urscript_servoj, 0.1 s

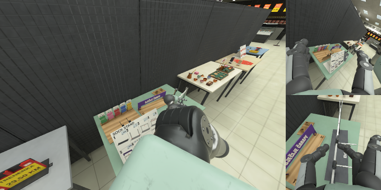R joints -40 27 45 107 24 -69 139, 170 -807 289, -7 -82 -57, -100 6 3, 21, tips 0 -21 145, 23 98 133, 0 18 147, -23 102 129. L joints -27 132 -18 129 58 28 -156, 454 157 598, 29 -95 -7, -88 -30 37, 126, tips 0 76 145, 23 -74 147, 0 -74 147, -23 -74 147. Torso joints 905. Base. Head -60 40. Camera 94 -74 892, 38 -67 -64, -87 -50 0
servoj([-0.6907, 0.4653, 0.7780, 1.8636, 0.4194, -1.2043, 2.4193]) # right
rq_move(212) # right
set_thumb([0.000, -0.021, 0.145]) # right
set_index([0.023, 0.098, 0.133]) # right
set_middle([0.000, 0.018, 0.147]) # right
set_ring([-0.023, 0.102, 0.129]) # right
servoj([-0.4681, 2.3117, -0.3157, 2.2549, 1.0186, 0.4903, -2.7189]) # left
rq_move(0) # left
set_thumb([0.000, 0.076, 0.145]) # left
set_index([0.023, -0.074, 0.147]) # left
set_middle([0.000, -0.074, 0.147]) # left
set_ring([-0.023, -0.074, 0.147]) # left
set_torso([0.905])
set_base([0.000, 0.000, 0.0000])
set_head([-1.0485, 0.6907])

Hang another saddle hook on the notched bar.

servoj([-0.6256, 0.3251, 0.9283, 1.9292, 0.1371, -1.0810, 2.3655]) # right
rq_move(211) # right
set_index([0.023, 0.102, 0.129]) # right
set_middle([0.000, 0.019, 0.147]) # right
set_ring([-0.023, 0.102, 0.130]) # right
servoj([-0.4717, 2.3116, -0.3115, 2.2519, 1.0179, 0.4892, -2.7170]) # left
set_base([0.000, 0.000, 0.0002])
set_head([-1.0459, 0.6907])
